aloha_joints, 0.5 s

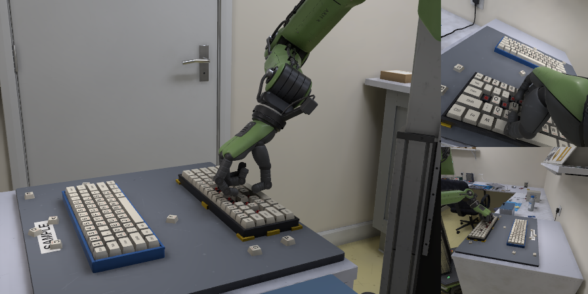R joints -39 44 134 -66 79, 303 -310 40, 10 14 -98, 78 -63 -1, 14, tips 17 26 106, 17 67 108, 6 43 74, -10 40 66. Torso joints 790. Base. Camera 1009 83 364, -81 -51 -28, -54 84 1
[-0.681, 0.766, 2.337, -1.156, 1.383, 0.15, 0.017, 0.026, 0.106, 0.017, 0.067, 0.108, 0.006, 0.043, 0.074, -0.010, 0.040, 0.066, 0.790, 0.000, 0.000, 0.000]

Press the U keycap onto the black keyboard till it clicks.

[-0.542, 0.575, 2.386, -1.519, 1.293, 0.15, 0.017, 0.026, 0.106, 0.017, 0.067, 0.108, 0.007, 0.043, 0.074, -0.010, 0.040, 0.065, 0.790, 0.000, 0.000, 0.000]
